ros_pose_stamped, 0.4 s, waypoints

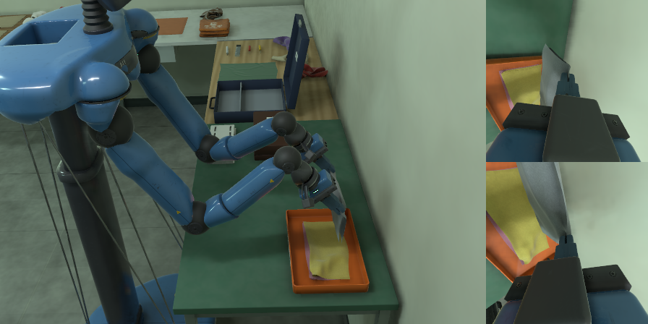R 670 -202 183, 65 -1 -76, 76 0 65, 2. L 672 -8 183, 65 0 -76, 76 0 65, 2. Base. Camera 453 -1264 1070, -4 83 -56, 100 1 -5
right_pose: {position: {x: 0.6701, y: -0.2021, z: 0.1833}, orientation: {x: 0.663, y: 0.663, z: 0.244, w: 0.249}}
right_gripper: {position: 0.0020}
left_pose: {position: {x: 0.6715, y: -0.0084, z: 0.1831}, orientation: {x: 0.665, y: 0.661, z: 0.245, w: 0.246}}
left_gripper: {position: 0.0022}
base: {forward: 0.0000, left: 0.0000, turn_left: 0.000}

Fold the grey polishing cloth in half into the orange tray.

right_pose: {position: {x: 0.6772, y: -0.2572, z: 0.1792}, orientation: {x: 0.662, y: 0.662, z: 0.245, w: 0.251}}
right_gripper: {position: 0.0034}
left_pose: {position: {x: 0.6774, y: -0.0635, z: 0.1796}, orientation: {x: 0.665, y: 0.661, z: 0.245, w: 0.248}}
left_gripper: {position: 0.0034}
base: {forward: -0.0001, left: 0.0006, turn_left: 0.000}
